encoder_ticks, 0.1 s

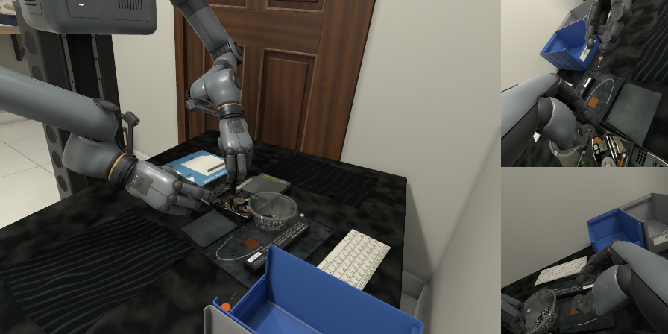R joints 30 61 -71 109 144 28 -9, 518 -95 643, 30 81 -49, 94 -35 0, 8, tips 17 29 123, 25 64 125, 6 44 75, -13 40 67. L joints 18 39 -59 109 9 -53 38, 483 45 619, 5 3 -100, -84 55 -2, 7, tips 16 -34 123, 24 -57 124, 6 -59 124, -14 -43 56. Torso joints 527. Base. Camera 883 -468 960, -50 74 -44, 81 59 7
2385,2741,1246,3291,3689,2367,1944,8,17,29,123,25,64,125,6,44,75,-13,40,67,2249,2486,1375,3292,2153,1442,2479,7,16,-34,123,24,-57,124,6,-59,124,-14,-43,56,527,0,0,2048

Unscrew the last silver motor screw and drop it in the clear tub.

2385,2740,1246,3290,3689,2367,1944,8,16,29,124,25,63,125,6,44,75,-13,40,66,2179,2329,1414,3235,1915,1239,2718,0,22,-69,106,23,-39,116,6,-38,112,-13,-42,57,527,0,0,2048
